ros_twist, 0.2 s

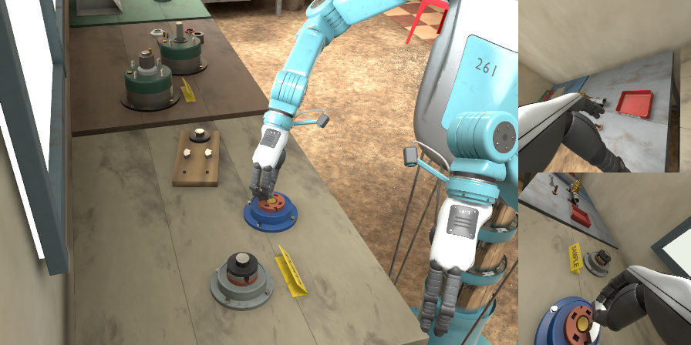R 407 -291 83, 5 2 -100, 89 45 5, 12, tips 15 32 124, 21 59 125, 4 59 125. L 464 166 221, 0 0 -100, -81 -59 0, 96, tips 15 12 123, 21 -106 124, 4 -106 125. Base. Camera 958 412 760, -49 -65 -58, -81 58 3

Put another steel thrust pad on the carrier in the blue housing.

right_twist: {linear: {x: -0.002, y: 0.013, z: -0.019}, angular: {x: 0.01, y: 0.01, z: 0.05}}
right_gripper: {position: 0.000}
right_thumb: {thumb_x: 0.000, thumb_y: 0.000, thumb_z: 0.000}
right_index: {index_x: 0.000, index_y: 0.000, index_z: 0.000}
right_middle: {middle_x: 0.000, middle_y: 0.000, middle_z: 0.000}
left_twist: {linear: {x: 0.000, y: 0.000, z: 0.000}, angular: {x: 0.00, y: 0.00, z: 0.00}}
left_gripper: {position: 0.096}
left_thumb: {thumb_x: 0.000, thumb_y: 0.000, thumb_z: 0.000}
left_index: {index_x: 0.000, index_y: 0.000, index_z: 0.000}
left_middle: {middle_x: 0.000, middle_y: 0.000, middle_z: 0.000}
cmd_vel: {linear: {x: 0.000, y: 0.000}, angular: {z: 0.00}}
